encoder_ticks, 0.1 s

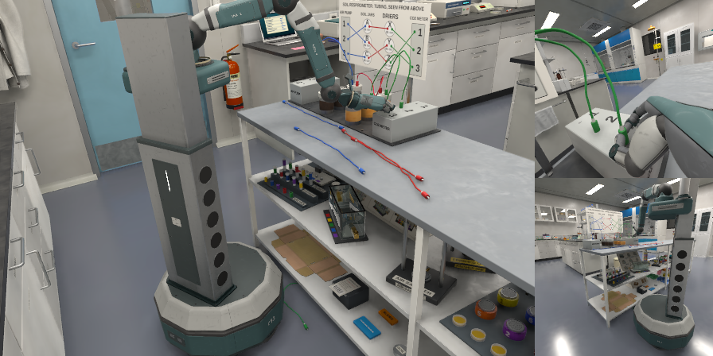R joints 56 70 92 -48 63, 478 -551 907, 79 -22 -57, -20 -98 9, 1, tips 22 36 106, 18 57 108, 6 45 63. Torso joints 763. Base. Camera -1040 -1136 1437, 71 55 -44, 58 -81 -8
2683,2844,3091,1500,2765,1,22,36,106,18,57,108,6,45,63,763,0,0,2048

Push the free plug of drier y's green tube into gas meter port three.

2682,2865,3084,1481,2746,1,20,49,98,22,42,98,6,45,63,762,0,0,2048
